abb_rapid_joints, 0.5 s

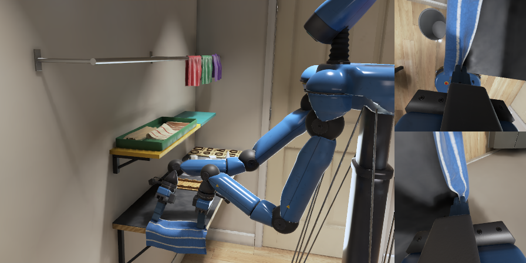R joints -17 41 50 25 -69 -163, 691 66 793, 24 49 -84, 2 86 51, 3. L joints -19 10 105 -1 -106 17, 497 77 794, 16 -4 -99, -2 -100 3, 3. Torso joints 599. Base. Camera 204 1343 1468, 23 -95 -22, -97 -24 2
T_ROB_R: MoveAbsJ [-17.2,41.2,49.5,25.1,-68.9,-162.5], vmax, fine, tool0;
T_ROB_R: g_MoveTo 2.7;
T_ROB_L: MoveAbsJ [-18.9,10.2,105.1,-1.0,-106.1,17.4], vmax, fine, tool0;
T_ROB_L: g_MoveTo 2.7;
Set_torso [598.6];
Set_base [0.0,0.0,0.0];

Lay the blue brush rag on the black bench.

T_ROB_R: MoveAbsJ [-14.6,39.3,53.5,23.3,-73.5,-164.0], vmax, fine, tool0;
T_ROB_R: g_MoveTo 0.0;
T_ROB_L: MoveAbsJ [-24.1,11.9,102.4,-2.2,-105.6,22.2], vmax, fine, tool0;
T_ROB_L: g_MoveTo 0.0;
Set_base [0.1,-0.1,0.0];
